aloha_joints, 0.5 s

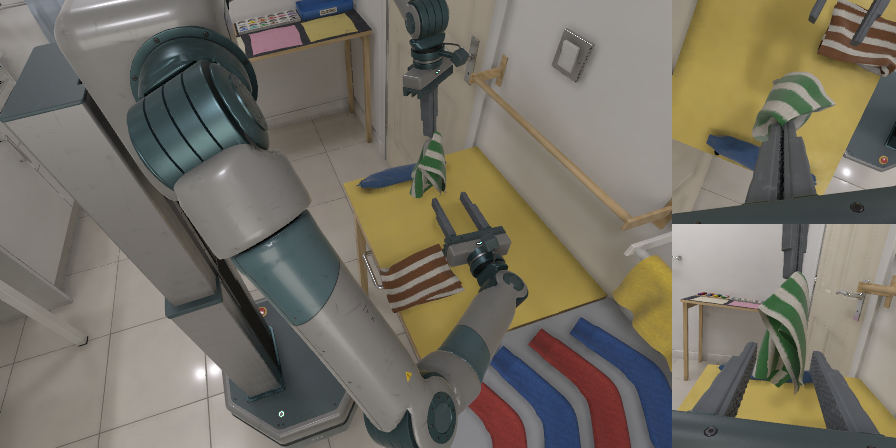R joints 20 38 -49 84 143 -52 -110, 513 -70 962, 10 99 -4, 99 -10 0, 60. L joints 95 31 -115 117 79 -61 28, 530 91 1055, 7 -13 -99, -86 -51 0, 2. Torso joints 906. Base. Camera 132 -585 1641, 12 63 -77, 95 -30 -9
[1.655, 0.536, -1.999, 2.034, 1.387, -1.063, 0.493, 0.02, 0.342, 0.661, -0.858, 1.469, 2.488, -0.899, -1.926, 0.47, 0.906, 0.000, 0.000, 0.000]

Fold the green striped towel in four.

[1.661, 0.527, -1.999, 2.032, 1.391, -1.077, 0.515, 0.03, 0.337, 0.655, -0.845, 1.467, 2.475, -0.907, -1.916, 0.47, 0.906, 0.000, 0.000, 0.000]
